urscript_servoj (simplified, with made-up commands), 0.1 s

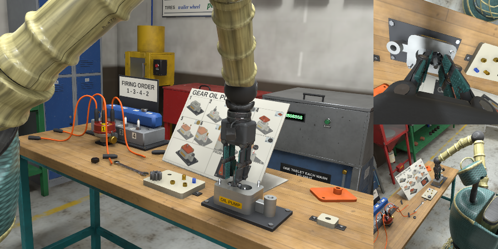R joints 148 37 11 115 -54 -48 24, 656 -356 98, 0 0 -100, -13 99 0, 26. Torso joints 545. Camera -68 -946 447, 66 72 -23, 74 -67 3
servoj([2.5860, 0.6382, 0.1981, 2.0012, -0.9356, -0.8462, 0.4229])
rq_move(196)
set_torso([0.545])

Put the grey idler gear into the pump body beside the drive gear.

servoj([2.6024, 0.6481, 0.2073, 2.0014, -0.9342, -0.8708, 0.4231])
